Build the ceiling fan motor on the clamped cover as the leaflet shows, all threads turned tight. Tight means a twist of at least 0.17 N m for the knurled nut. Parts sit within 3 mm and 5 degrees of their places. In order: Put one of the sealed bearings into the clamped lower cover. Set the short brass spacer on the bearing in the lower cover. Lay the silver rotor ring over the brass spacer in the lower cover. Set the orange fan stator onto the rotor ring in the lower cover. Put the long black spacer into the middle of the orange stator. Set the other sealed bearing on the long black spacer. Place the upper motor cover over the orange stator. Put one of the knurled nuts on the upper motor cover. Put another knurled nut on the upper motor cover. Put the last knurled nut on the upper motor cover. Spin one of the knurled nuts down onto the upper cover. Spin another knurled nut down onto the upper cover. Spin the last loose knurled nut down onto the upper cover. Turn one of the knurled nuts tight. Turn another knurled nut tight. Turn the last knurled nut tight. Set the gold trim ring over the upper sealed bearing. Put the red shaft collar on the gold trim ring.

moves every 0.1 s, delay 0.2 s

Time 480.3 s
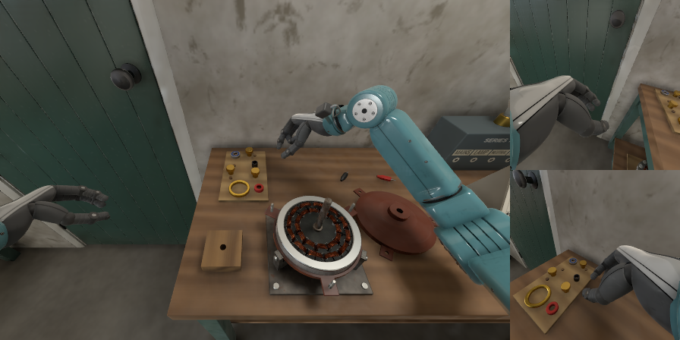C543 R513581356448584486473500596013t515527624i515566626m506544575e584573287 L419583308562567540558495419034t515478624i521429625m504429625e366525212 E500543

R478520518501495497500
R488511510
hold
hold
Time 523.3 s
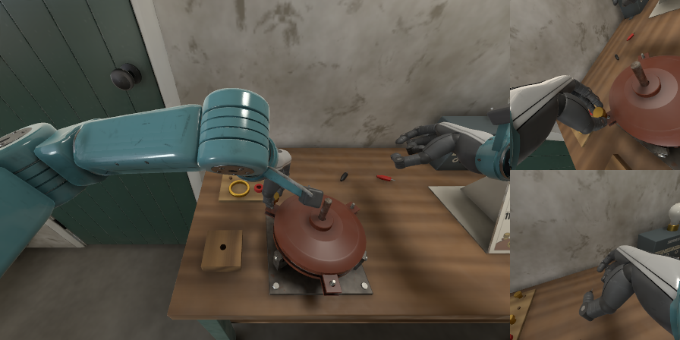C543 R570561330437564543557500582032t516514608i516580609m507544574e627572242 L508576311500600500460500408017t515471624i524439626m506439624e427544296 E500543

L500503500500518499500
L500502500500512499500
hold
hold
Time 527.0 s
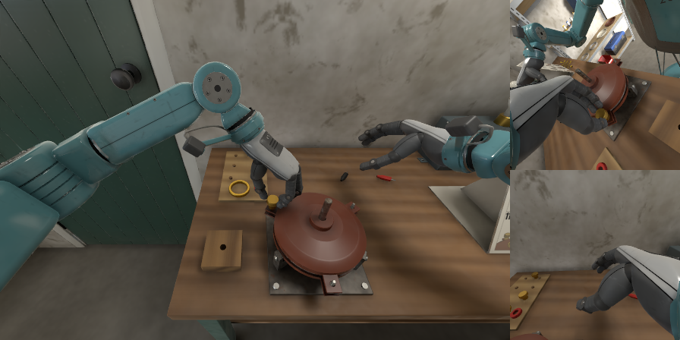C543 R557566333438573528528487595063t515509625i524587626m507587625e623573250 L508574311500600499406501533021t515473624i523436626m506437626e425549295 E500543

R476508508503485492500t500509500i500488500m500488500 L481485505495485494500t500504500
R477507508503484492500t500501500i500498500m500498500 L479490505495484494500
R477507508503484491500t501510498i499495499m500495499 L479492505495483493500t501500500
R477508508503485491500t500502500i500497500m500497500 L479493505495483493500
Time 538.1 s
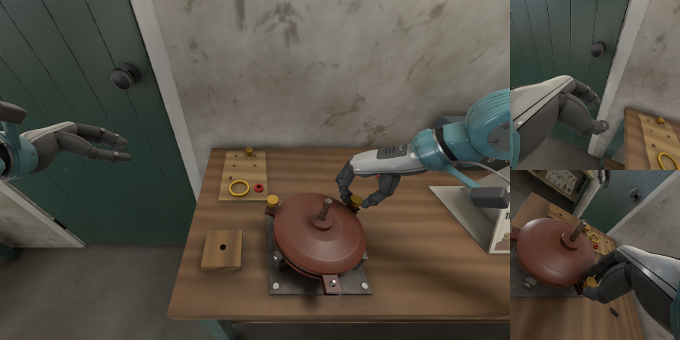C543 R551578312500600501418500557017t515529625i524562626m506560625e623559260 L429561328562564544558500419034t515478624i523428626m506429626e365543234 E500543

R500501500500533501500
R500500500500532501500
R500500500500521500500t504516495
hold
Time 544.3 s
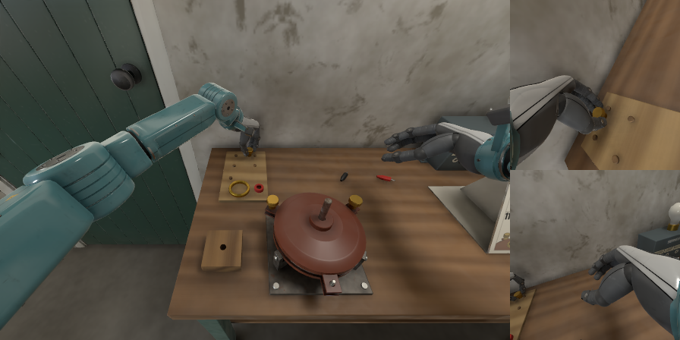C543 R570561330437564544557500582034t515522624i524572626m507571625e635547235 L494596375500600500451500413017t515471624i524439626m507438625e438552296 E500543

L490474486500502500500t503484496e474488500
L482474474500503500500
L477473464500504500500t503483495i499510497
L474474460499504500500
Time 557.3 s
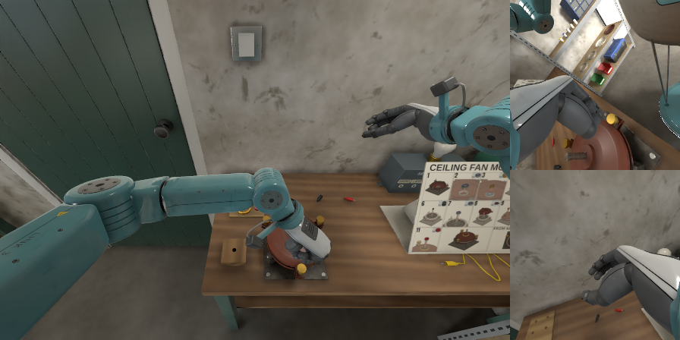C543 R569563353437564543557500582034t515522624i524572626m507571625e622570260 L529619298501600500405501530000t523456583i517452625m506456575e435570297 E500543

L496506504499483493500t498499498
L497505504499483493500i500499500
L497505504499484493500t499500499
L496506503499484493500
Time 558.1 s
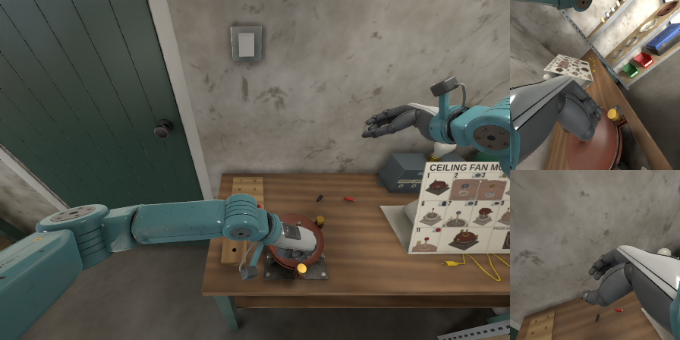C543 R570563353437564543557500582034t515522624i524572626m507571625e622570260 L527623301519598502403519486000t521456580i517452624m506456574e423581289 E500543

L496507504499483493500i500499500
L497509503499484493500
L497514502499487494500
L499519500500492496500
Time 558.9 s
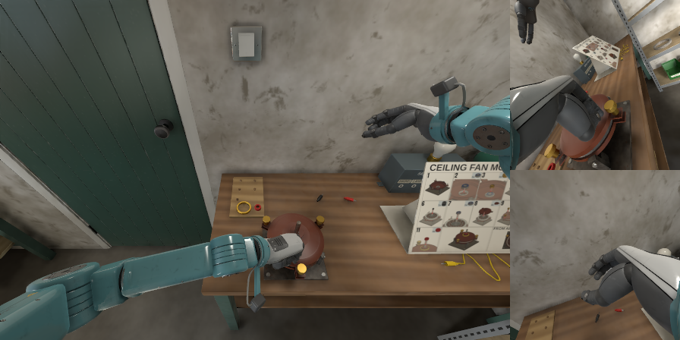C543 R570563353437564543557500582034t515522624i524572626m507571625e622570260 L525633303532594509419533451000t521456580i518454624m506456574e419599271 E500543

Li499499500
hold
hold
L509499496500500499500
L518499492i500498501e515505499
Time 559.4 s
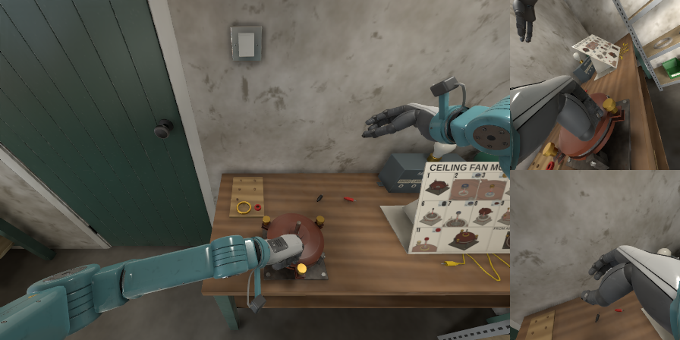C543 R569563353437564543557500582034t515522624i524572626m507571625e622570260 L525633303532594509419533451000t521456580i518454624m506456574e419599271 E500543

L518499487500499499500e515507497
L515499481e511508493
L506500477e504509489
L497500480
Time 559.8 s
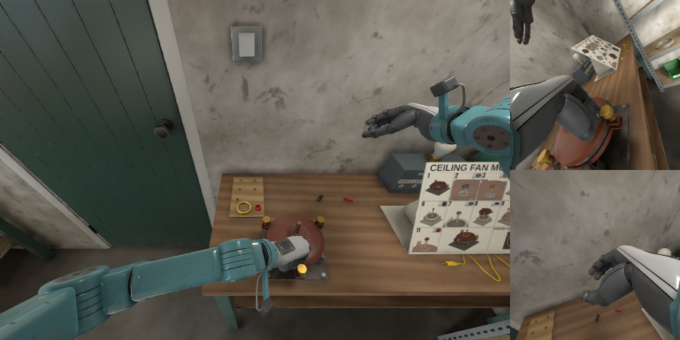C543 R570563353437564543557500582034t515522624i524572626m507571625e622570260 L531633300533594510420534450000t521456580i517449626m506456574e424601270 E500543

L488501490i500505499
L484500500i500504499
L485500510i500503499
L487500520i500503499
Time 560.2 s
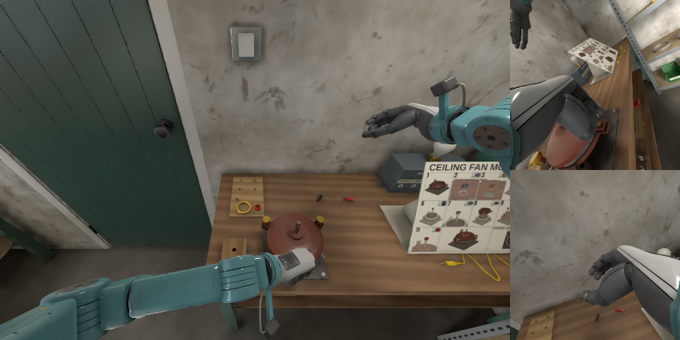C543 R569563353437564543557500582034t515522624i524572626m507571625e622570260 L530633294534594509420534450000t521456580i517452625m506456574e421603267 E500543

L493500524
L503500519i499497501
L512500511
L517500500i499495502
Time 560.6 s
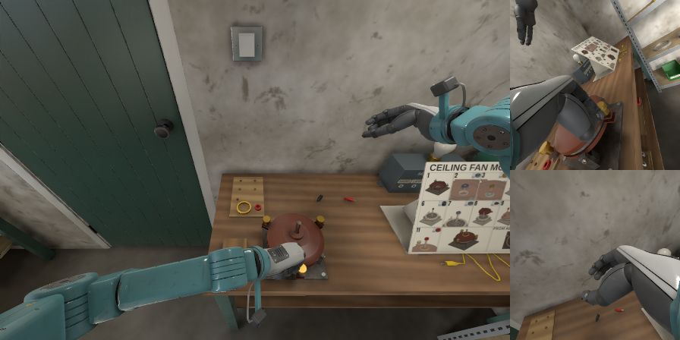C543 R570563353437564543557500582034t515522624i524572626m507571625e623570260 L526633299534594509420534450000t521457580i519460621m506456574e419600269 E500543

L517499490i498490504
L516499480i498489504
L510500475i499495502
L498500480
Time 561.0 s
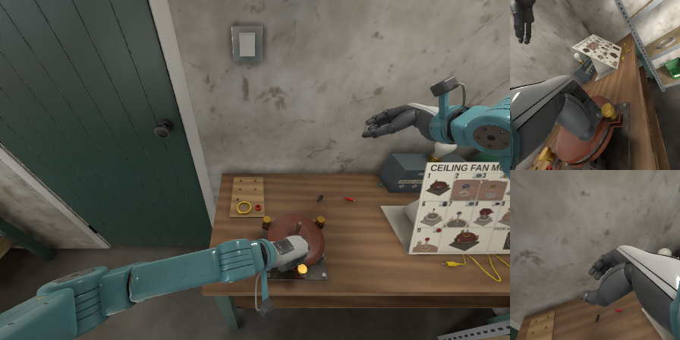C543 R570563353437564543557500582034t515522624i524572626m507571625e623570259 L531633300533594510420534450000t521456580i517449626m506456574e425601269 E500543

L488501490i500501500
L485501500i500503499
L485501510
L485501519i500506498
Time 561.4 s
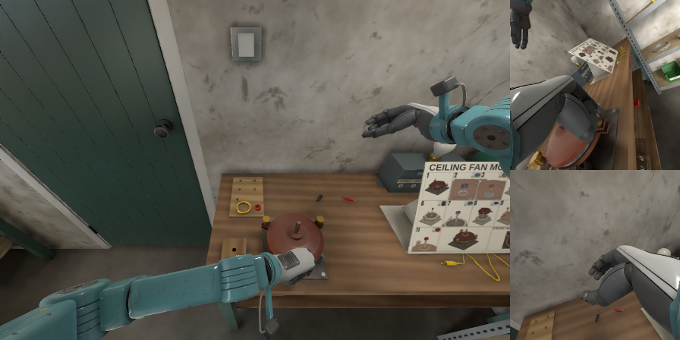C543 R570563353437564543557500582034t515522624i524572626m507571625e622570260 L530633294534594509420534450000t521456580i516445627m506456574e423603266 E500543

L489501527
L498502527
L512500514
L518499501i499495502
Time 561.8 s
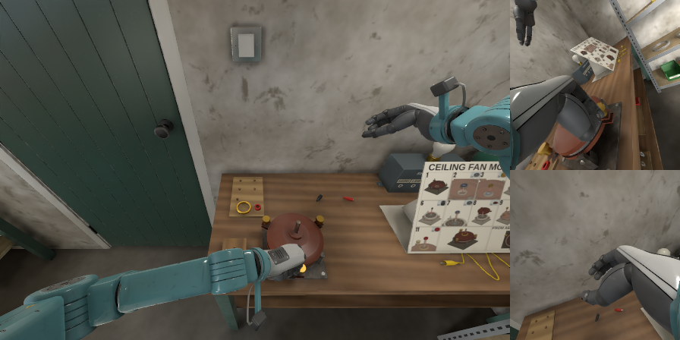C543 R570563353437564543557500582034t515522624i524572626m507571625e623570260 L526633300533594509420534450000t521457581i518458622m506456574e420600269 E500543

L517499490i499494502
L515499481i499496501e511506495
L507499478
L497500481
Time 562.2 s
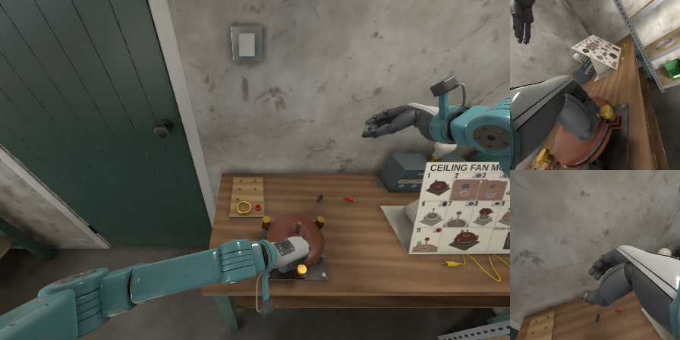C543 R570563353437564543557500582034t515522624i524572626m507571625e622570260 L531633300533594510420534450000t521456580i516448626m506456574e425602269 E500543

L488501490
L483501500
L485500510
L486500519i499498501
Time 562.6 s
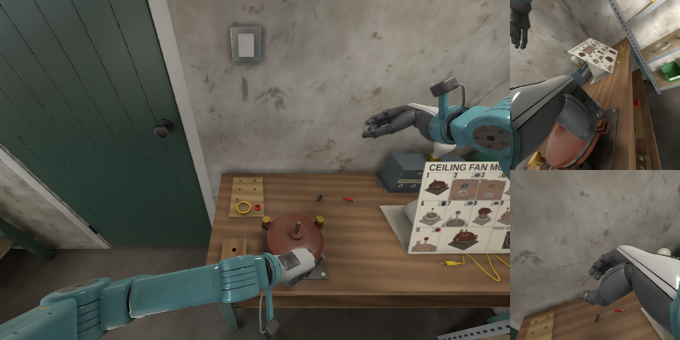C543 R569563353437564543557500582034t515522624i524572626m507571625e622570260 L530633294534594509420534450000t521456580i517452624m506456574e423603267 E500543

L493501524
L504501520500500500500
L513500511i499494502
L517499500i498493502
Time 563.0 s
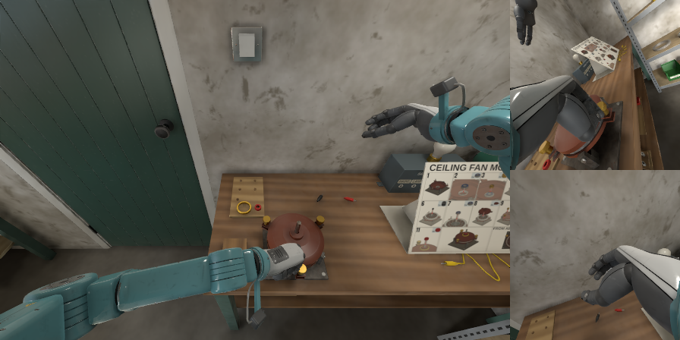C543 R570563353437564543557500582034t515522624i524572626m507571625e623570260 L526634300533594509420533450000t521457580i518458622m506456574e419600270 E500543

L517499490i499494502
L515499481i499495502
L508499478i499499500
L497500482i500501500
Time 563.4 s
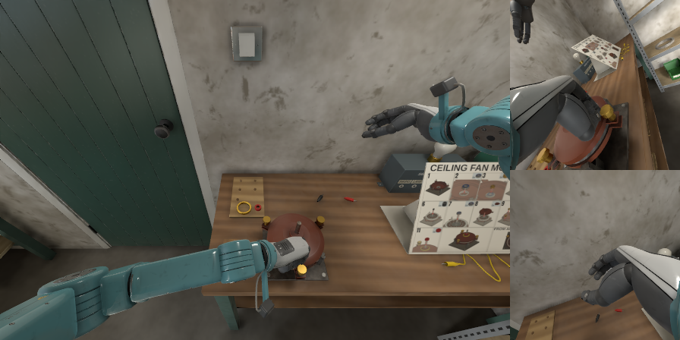C543 R570563353437564543557500582034t515522624i524572626m507571625e622570260 L530634301533594510420533450000t521456580i517449625m506456574e423601270 E500543

L489500491
L485501500i500501500
L485500510
L485500520i500506498
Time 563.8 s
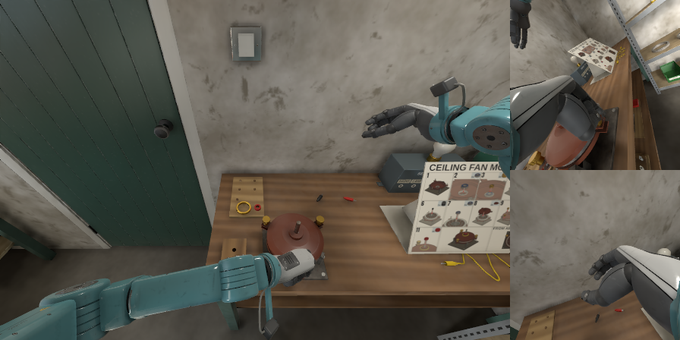C543 R569563353437564543557500582034t515522624i524572626m507571625e622570260 L530633294534594509420534451000t521456580i516446626m506456574e421603266 E500543

L489501529i499503499
L491501536i499505499
L489501535
Li499500500
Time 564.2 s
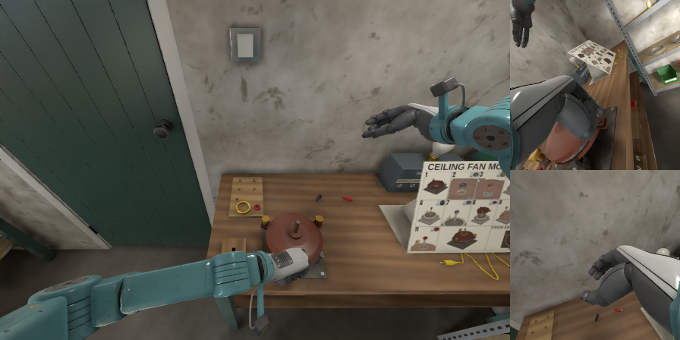C543 R569563353437564544557500582034t515522624i524572626m507571625e621571261 L528633296536593506419534453000t521456580i518452625m506456574e420601270 E500543

L498501504499500500500 B500500500
Li498498501
Li498497501
Li498497501
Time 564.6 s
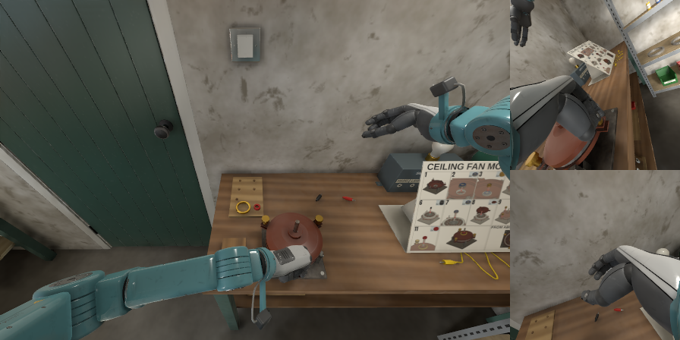C543 R569563353437564544557500582034t515522624i524572626m507571625e622571261 L529633296536593505419534453000t521456580i518456623m506456574e420601270 E500543

Li498496501
L498501505501499500500
Li497495501
L499500503i498496501
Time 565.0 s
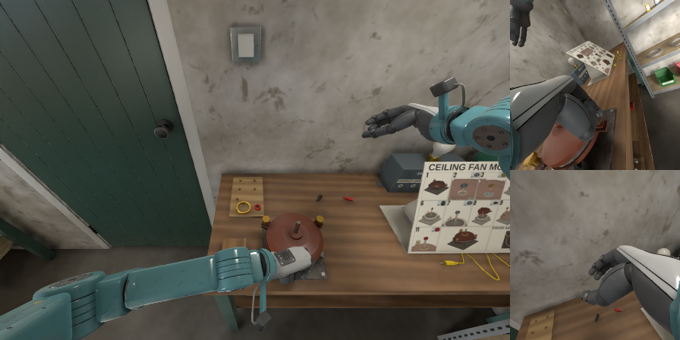C543 R569563353437564543557500582034t515522624i524572626m507571625e622570260 L530633294536593503418534453000t521456580i518454624m506456574e421601269 E500543

hold
L500500502i497495501
L501496499502498502500
L502491496504496503500
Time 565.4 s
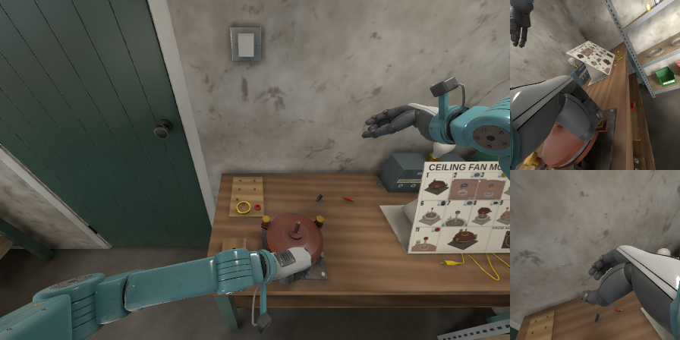C543 R569563353437564543557500582034t515522624i524572626m507571625e622570260 L530634294536593504419534453000t521456580i518454624m506456574e421601268 E500543

L501486500503496503500i497494502
L497484507i498496501
L493488515i500498501
L491495519i500501500
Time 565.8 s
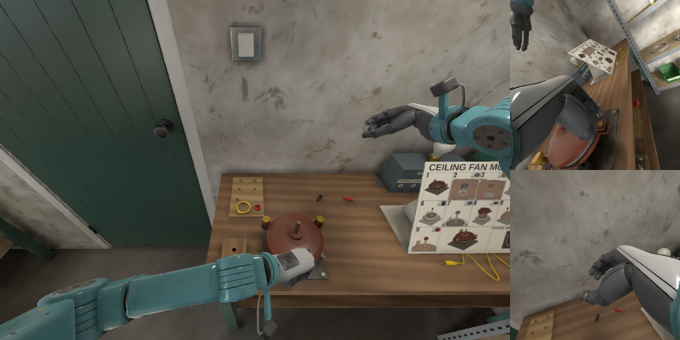C543 R569563353437564543557500582034t515522624i524572626m507571625e622570260 L530630294533594509420533450000t521456580i517452624m506456574e423603267 E500543

L491501520
L492506518
L495510512
L498515504
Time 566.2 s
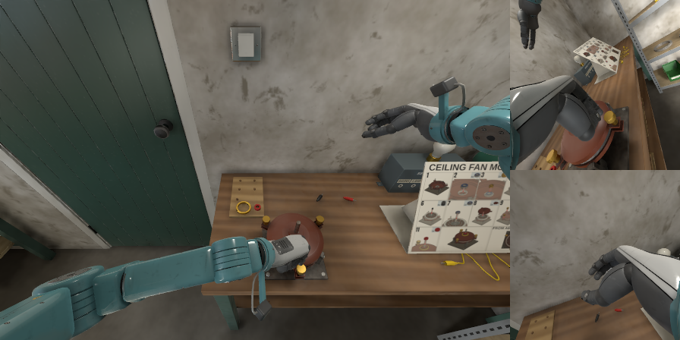C543 R569563353437564543557500582034t515522624i524572626m507571625e622570260 L526628302532594509420532450000t521456580i517453624m506456574e420599272 E500543

L500513500
hold
hold
hold
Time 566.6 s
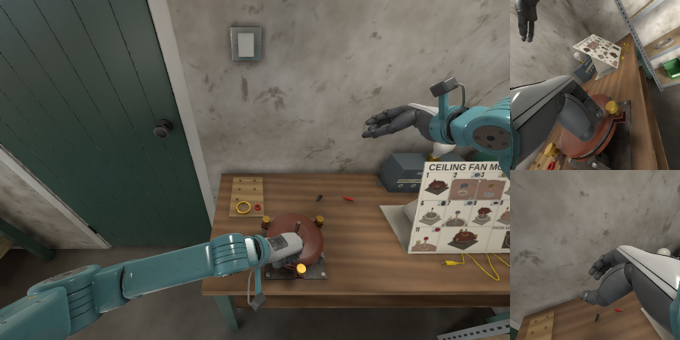C543 R569563353437564543557500582034t515522624i524572626m507571625e622570260 L525633304532594509420532450000t521456580i517453624m506456574e419599271 E500543

hold
L499489501e498495506
L497478505500498500500e497492508
L490474514500492500500e496494505
L483476523500486500500e495498500
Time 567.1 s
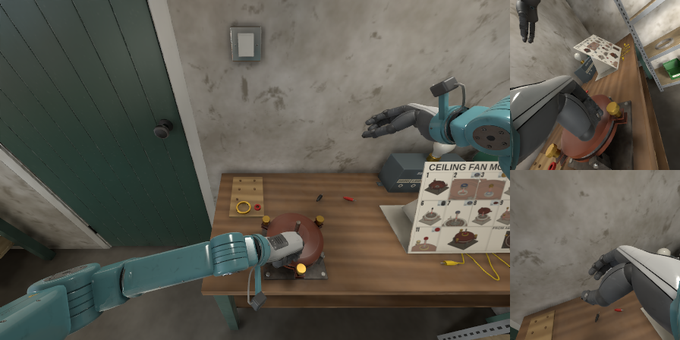C543 R569563353437564543557500582034t515522624i524572626m507571625e622570260 L525628305532594509420533449000t521456580i517453624m506456574e419598272 E500543

L478485529500482500500e495502496
L478494531501481500500e497505493
L478500531501480500500e499506492
L477500531500480500500e501506493
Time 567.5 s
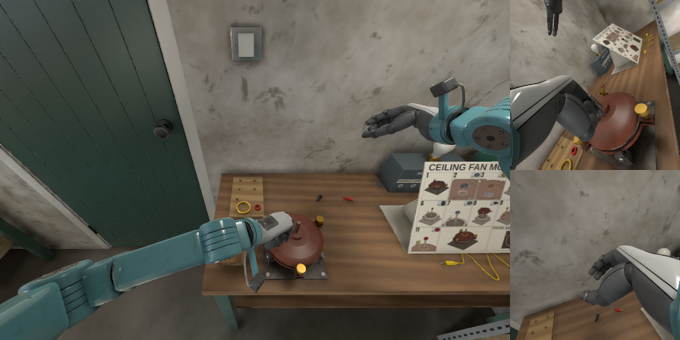C543 R570563353437564543557500582034t515522624i524572626m507571625e622570260 L518622314530594516432533435000t521456580i517453624m506456574e417597272 E500543

L477500531500480500500e503505495
L478502531500481500500
L479510529501482500500
L481520526501484501500
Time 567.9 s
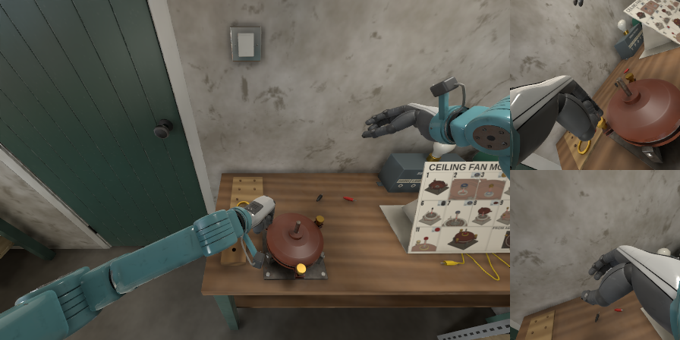C543 R569563353437564543557500582034t515522624i524572626m507571625e622570260 L507622329524594524456533416000t521456580i517453624m506456574e418600269 E500543

L489526516500489501500
L497525507500495500500
L500516501
hold
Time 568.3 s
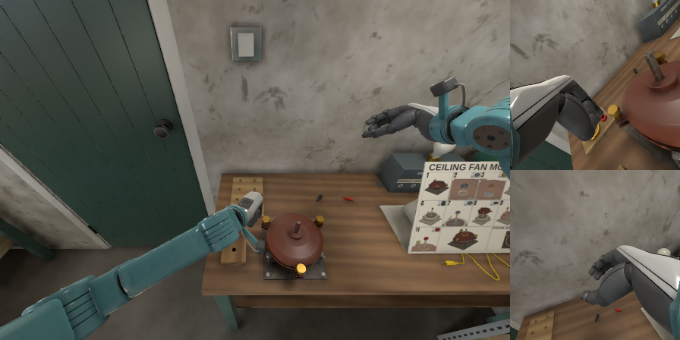C543 R570563353437564543557500582034t515522624i524572626m507571625e622570260 L501630336519594528470533410000t521456580i517453624m506456574e420602267 E500543

hold
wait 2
L508500503
L516500505
L521500501
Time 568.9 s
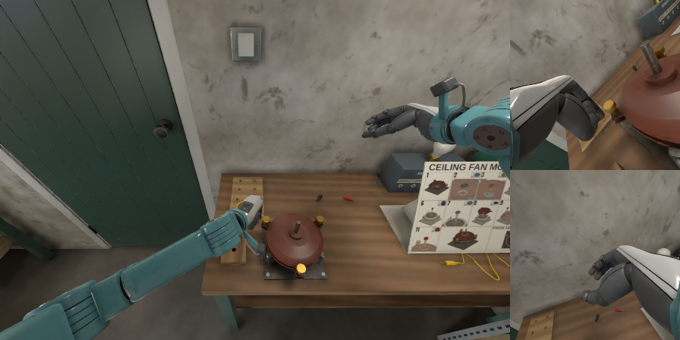C543 R569563353437564543557500582034t515522624i524572626m507571625e622570260 L502633337519594528470533410000t521456580i517453624m506456574e422604265 E500543

L521500494
L517500487
L509500483e503504495
L498501484i501504499e494503493
